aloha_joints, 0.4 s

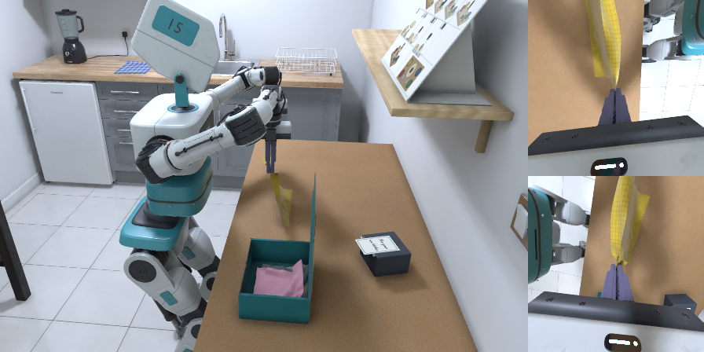R joints 119 14 -95 102 118 -86 -10, 356 3 1015, 0 0 -100, 100 10 0, 3. L joints 107 62 -80 126 112 -105 -16, 332 245 1014, 0 0 -100, -99 -10 0, 2. Torso joints 311. Base. Camera 464 -1293 1673, -9 88 -47, 99 10 0
[1.871, 1.078, -1.394, 2.199, 1.952, -1.833, -0.285, 0.02, 2.081, 0.239, -1.663, 1.781, 2.062, -1.507, -0.166, 0.02, 0.311, 0.000, 0.000, 0.000]

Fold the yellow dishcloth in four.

[1.955, 1.019, -1.326, 2.198, 2.099, -1.896, -0.219, 0.00, 2.163, 0.304, -1.588, 1.868, 2.161, -1.564, -0.069, 0.00, 0.311, 0.000, 0.000, 0.000]
